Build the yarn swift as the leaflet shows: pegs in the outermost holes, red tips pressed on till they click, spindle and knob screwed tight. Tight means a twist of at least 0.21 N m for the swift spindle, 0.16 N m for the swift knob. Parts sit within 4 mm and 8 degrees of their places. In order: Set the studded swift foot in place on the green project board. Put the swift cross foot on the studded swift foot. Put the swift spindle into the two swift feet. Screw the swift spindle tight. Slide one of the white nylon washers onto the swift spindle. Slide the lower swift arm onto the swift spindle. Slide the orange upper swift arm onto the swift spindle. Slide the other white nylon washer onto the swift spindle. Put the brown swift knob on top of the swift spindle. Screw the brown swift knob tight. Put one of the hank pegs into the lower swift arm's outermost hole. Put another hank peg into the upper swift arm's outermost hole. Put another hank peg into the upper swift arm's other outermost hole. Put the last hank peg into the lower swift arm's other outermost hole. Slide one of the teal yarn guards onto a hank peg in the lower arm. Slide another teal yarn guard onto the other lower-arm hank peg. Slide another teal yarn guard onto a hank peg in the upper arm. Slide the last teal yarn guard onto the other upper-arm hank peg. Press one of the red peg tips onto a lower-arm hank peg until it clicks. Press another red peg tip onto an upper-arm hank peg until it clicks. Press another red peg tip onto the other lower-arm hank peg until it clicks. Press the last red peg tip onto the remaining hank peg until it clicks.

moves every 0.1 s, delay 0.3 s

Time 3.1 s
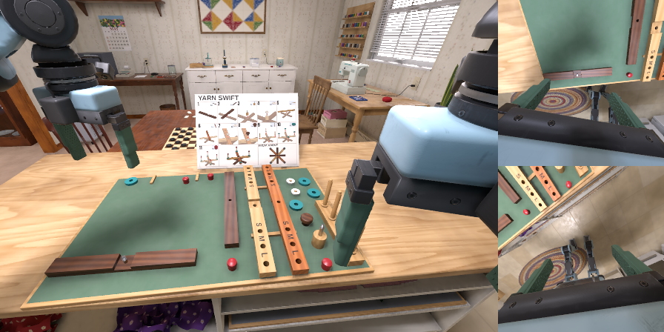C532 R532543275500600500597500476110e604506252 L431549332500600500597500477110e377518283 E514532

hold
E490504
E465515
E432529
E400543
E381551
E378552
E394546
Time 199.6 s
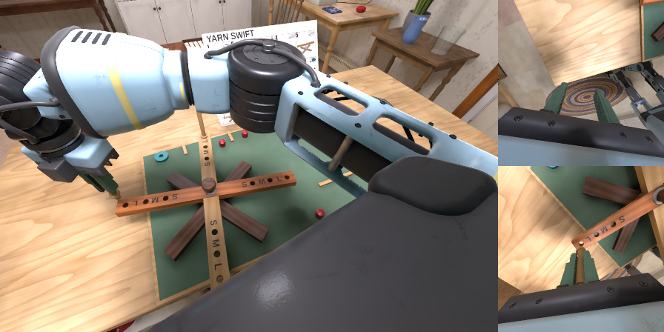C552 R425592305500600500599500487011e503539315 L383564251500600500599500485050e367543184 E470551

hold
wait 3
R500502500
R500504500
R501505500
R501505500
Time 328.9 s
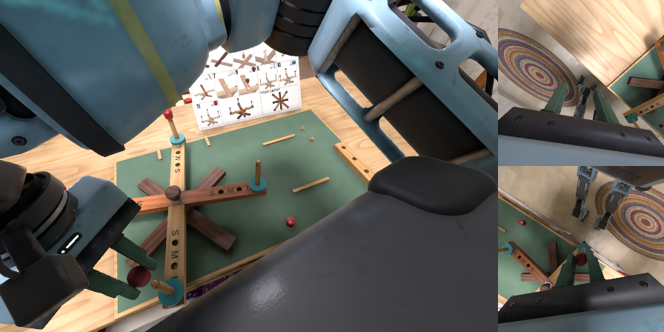C552 R464574262527595489462500408022e510511314 L396575238500600500563500578049e369538168 E470551

hold
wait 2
R502505500
R503510500
R502508500
R501506500
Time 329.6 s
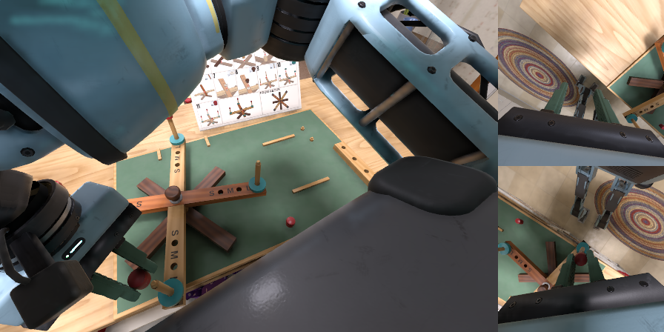C552 R464575262527596489462500408022e510512314 L396575238500600500563500578049e369538168 E470551

R500515500
R500525501
R500519501
R500507500
hold
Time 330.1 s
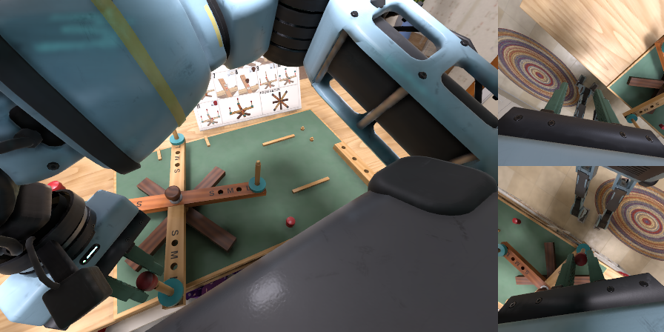C552 R464582262527596489462500408022e509516315 L396575238500600500563500578049e369538168 E470551

hold
hold
hold
hold
R500502500
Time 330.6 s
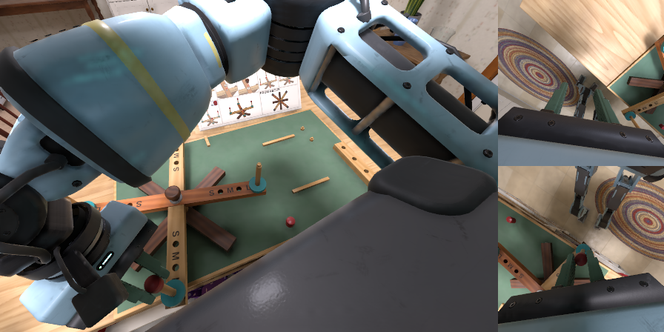C552 R464585262527596489462500408022e509517316 L396575238500600500563500578049e369538168 E470551

R500504500
R500506500
R500507500
R500508501e499500499
R500509501
R500510501
R500510501
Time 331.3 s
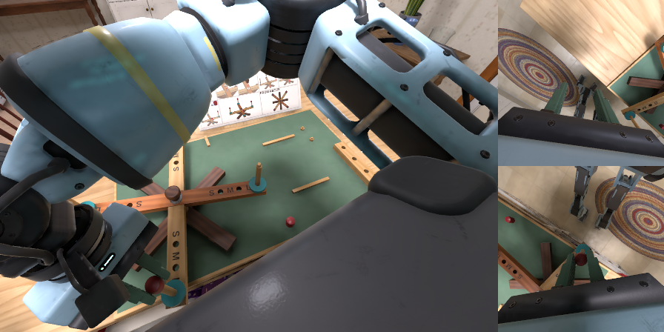C552 R464586262527596488462500408022e509517315 L396575238500600500563500578049e369539168 E470551

R500500500
R500499501
hold
hold
hold
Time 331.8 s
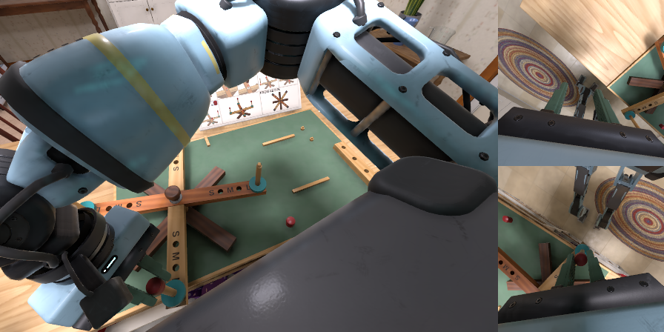C552 R464587261527596489462500408022e509517315 L396575237500600500563500578049e369538168 E470551

hold
R501494501
R501489501
R500491501
R500497500
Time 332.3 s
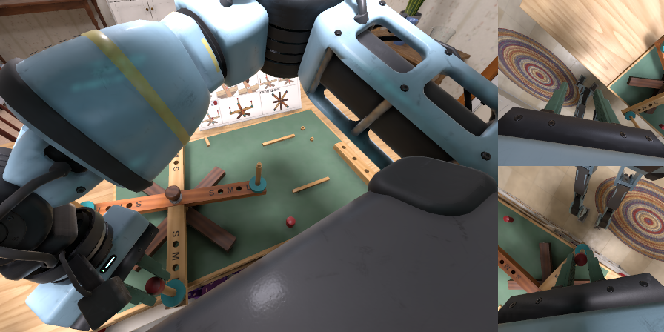C552 R464586262527596489462500408022e509516315 L396575237500600500563500578049e369538168 E470551

hold
hold
R500500500500500500513
hold
hold
hold
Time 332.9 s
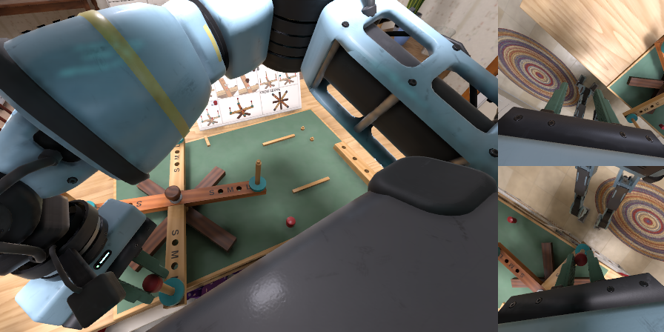C552 R464584262527596489462500408024e510515315 L396575237500600500563500578049e369538168 E470551

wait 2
R500492500
R500483500
R500479500500501500500
R502479500500504500500
R508478505500509500500
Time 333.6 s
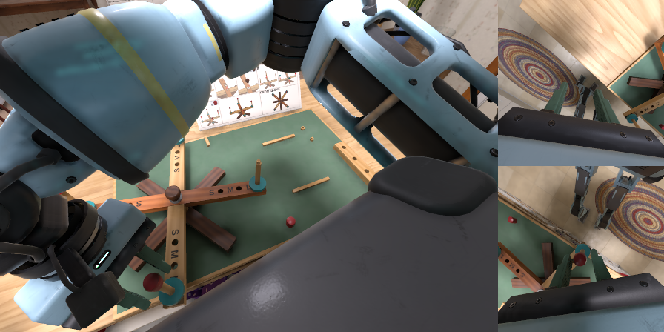C552 R464581262527596489462500408035e510513315 L396575237500600500563500578049e369538168 E470551

R516479510500514500500
R523489514500517500500
R528501517500518500500
R529509519500518499500
R528513519500518499500
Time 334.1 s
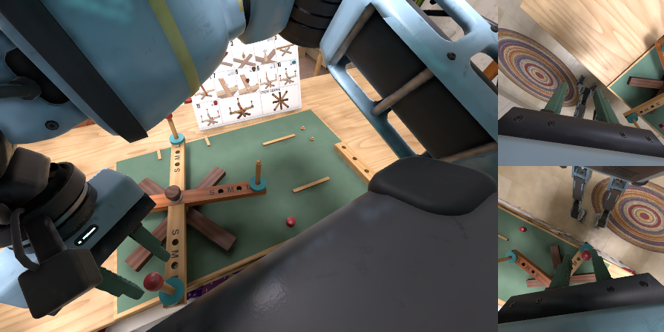C552 R469570265524596485447500415035e521507319 L396575237500600500563500578049e369538168 E470551

R527516518500518500500e538503514
R527517518500518500500e540502512
R527516518500517500500
R527516518500517500500
R527517518500518500500
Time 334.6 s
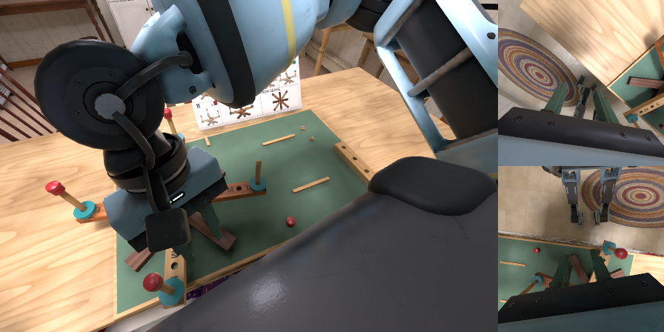C552 R485576275518596477422500438035e542509328 L396575237500600500563500578049e369538168 E470551

R526517518500518500500
R526517518500518500500
R526516518500518500500
R527517518500518500500
R526518518500517500500
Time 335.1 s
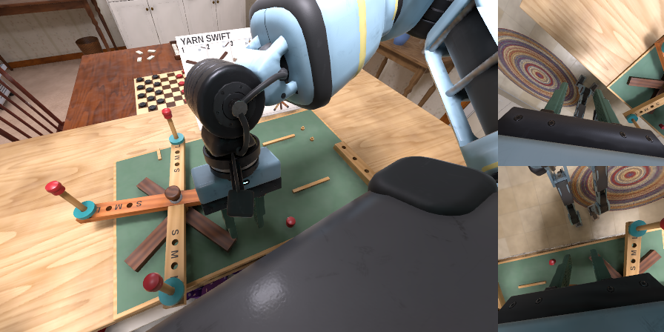C552 R499585285509596472405500468035e565514331 L396575237500600500563500578049e369538168 E470551

R525519518500517499500e540513493
R524521517500518499500e538514491
R522523516500518500500e535515489
R521526515500518500500e533520489
R517528513501518500500e528527491
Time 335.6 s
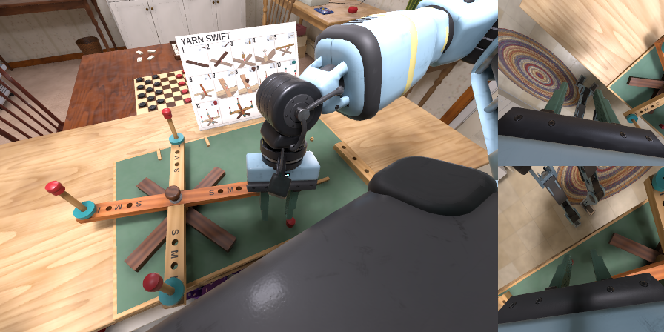C552 R513595295500595470400500501035e588523328 L396575237500600500563500578049e369538168 E470551

R513530510501517500500e522525491
R508529506500512499500
R503522503500507500500
R500512501501504500500
hold
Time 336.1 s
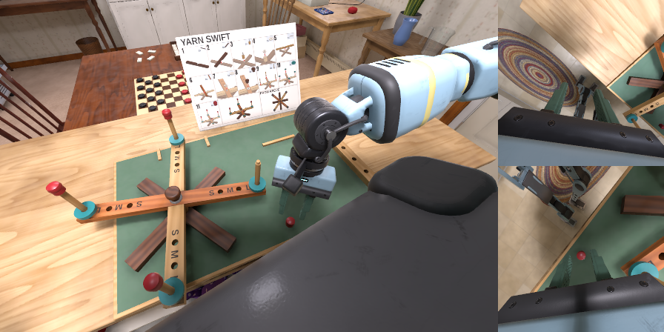C552 R523611302490595472406500534035e602534324 L396575237500600500563500578049e369538168 E470551

R500500500500500500500
hold
hold
R500510500
R500520500e498515502
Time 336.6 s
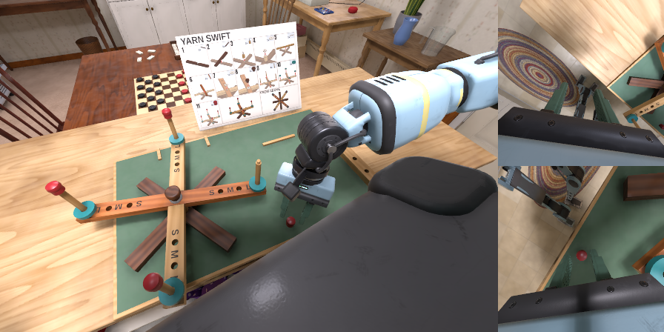C552 R523615302489596473408500538035e602536324 L396575237500600500563500578049e369538168 E470551

R500520500e498515502
R501515500e499509501
R501508500e499501501
Re499501500
hold
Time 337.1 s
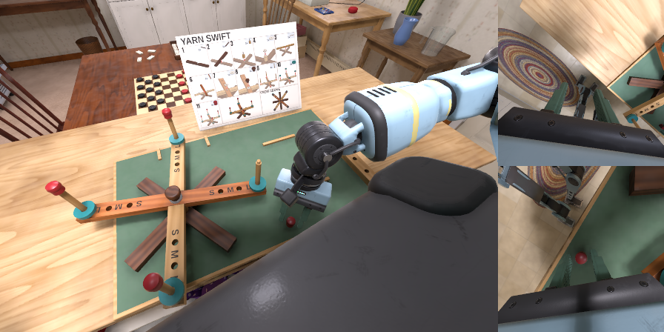C552 R523622302489596473408500538035e601541325 L396574237500600500563500578049e369538168 E470551

hold
hold
R500500500500500500495
hold
R500500500500500500495
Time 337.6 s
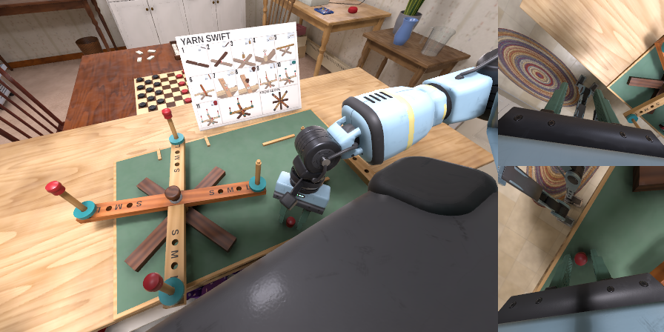C552 R523624302489596473408500538035e601541325 L396575238500600500563500578049e369538168 E470551

hold
R500500500500500500495
hold
R500500500500500500495
hold
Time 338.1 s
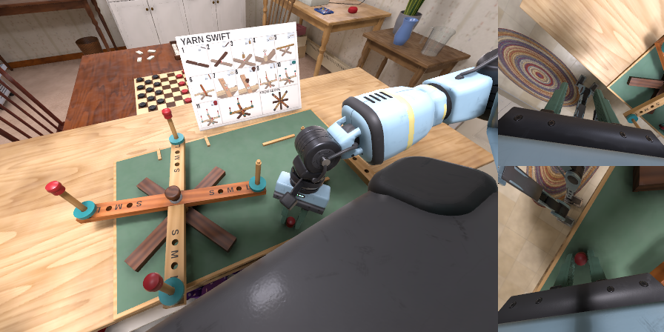C552 R523624302489596473408500538023e601541325 L396575237500600500563500578049e369538168 E470551

R500500500500500500495
hold
hold
R500500500500500500490
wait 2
R500489500
R499476500
R499463500
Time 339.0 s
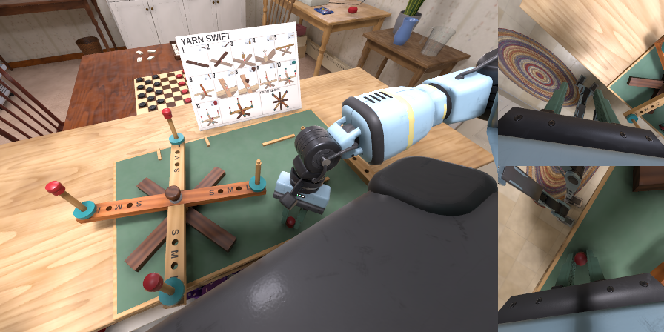C552 R523624302489596473408500538022e601541325 L396575237500600500563500578049e369538168 E470551

R498455501e507482495
R494451504e502480498
R490451507e495481500
R485454511e491479503
R481456515
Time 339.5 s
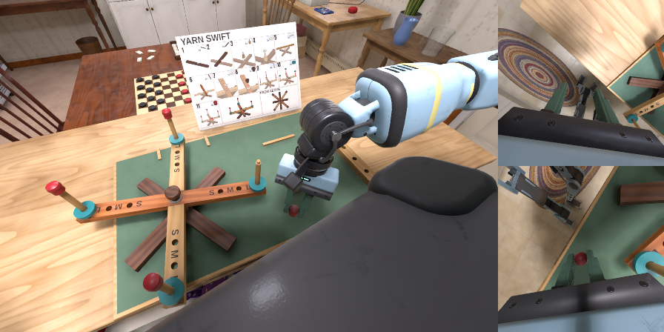C552 R522603303489596473408500538022e604534323 L396575238500600500563500578049e369538168 E470551

R478457517
R475459519
R473464521
R473470521500499501500
R480488516
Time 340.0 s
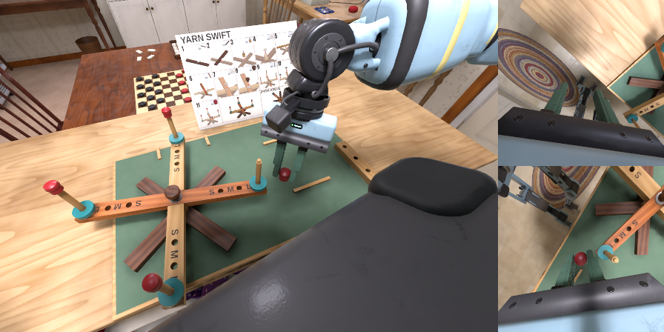C552 R512578311489596473408500538022e595522325 L396573237500600500563500578049e369538168 E470551

R489506509
R496509504
R499504501
hold
hold
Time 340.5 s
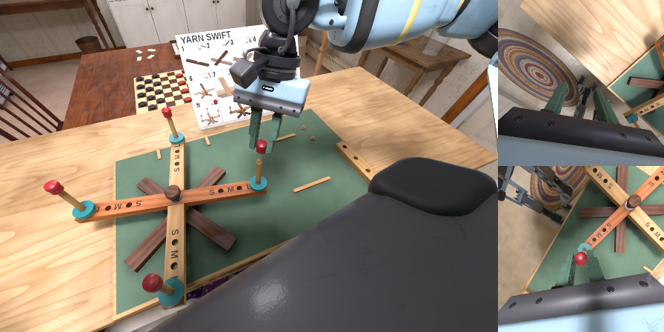C552 R503573318489595473407500537022e587519328 L396574237500600500563500578049e369538168 E470551

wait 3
R499507500
R499513500
R499510500
R499505500
R500514500e499501501
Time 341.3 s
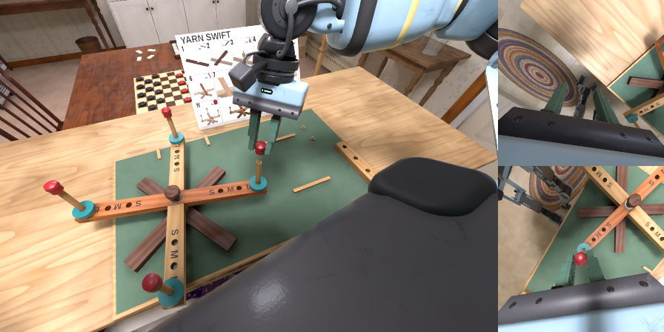C552 R502575318489596473407500537022e586520328 L396574237500600500563500578049e369538168 E470551

R500525500
R500520500
hold
hold
hold
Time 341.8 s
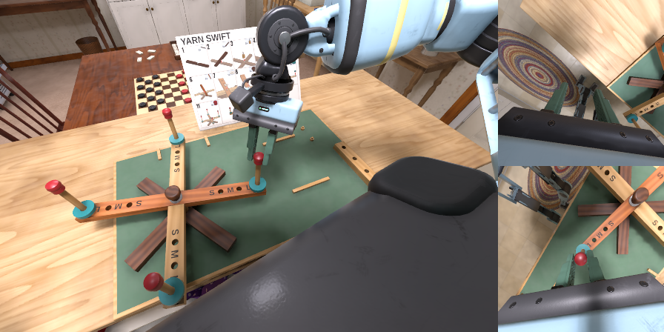C552 R502585318489595473407500537022e585523330 L396575238500600500563500578049e369538168 E470551

hold
hold
hold
hold
R500491501
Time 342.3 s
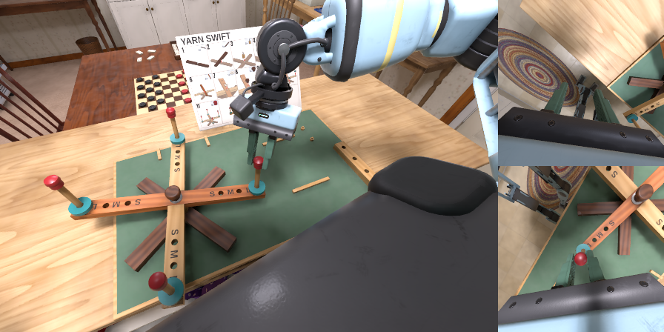C552 R502585318488596473407499537022e586523330 L396575237500600500563500578049e369538168 E470551

R500481501
R499476501
R500478500
R500487500
R500496500
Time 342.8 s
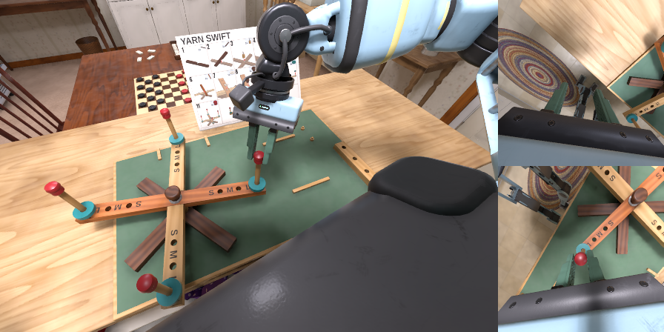C552 R502578319488596473407499538022e586521329 L396575237500600500563500578049e369538168 E470551

hold
hold
hold
hold
hold
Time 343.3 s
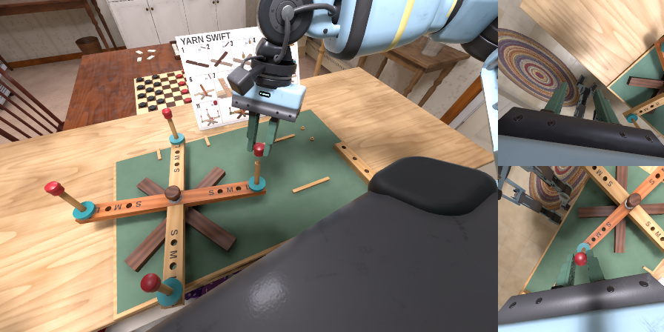C552 R502575319489596473407500537022e586520329 L396575237500600500563500578049e369538168 E470551

R499505500
R499510500
R499508500
R500505500
R500514500
R500525500
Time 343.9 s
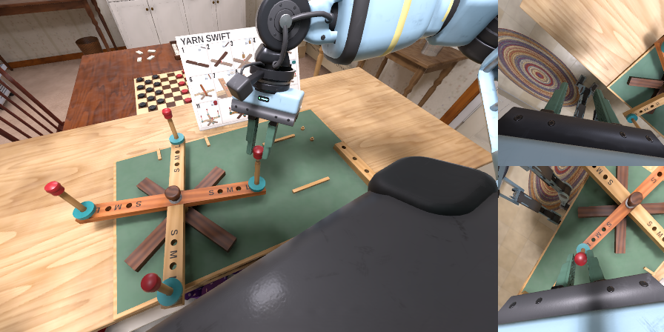C552 R501578319488595473407500537022e585521329 L396575237500600500563500578049e369538168 E470551

R500519500
R500507500
hold
hold
hold
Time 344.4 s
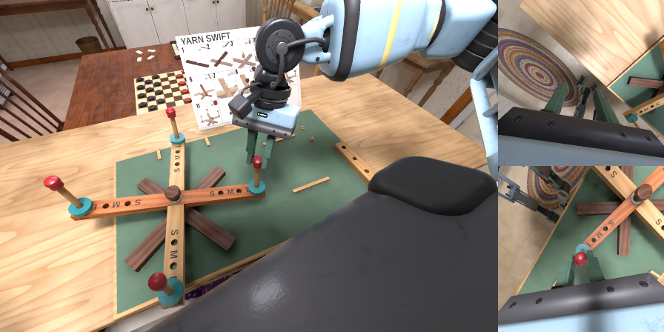C552 R501585319488595473407499537022e585524330 L396575237500600500563500578049e369538168 E470551

hold
hold
R500502500
R500505500
R500507500
R500508500
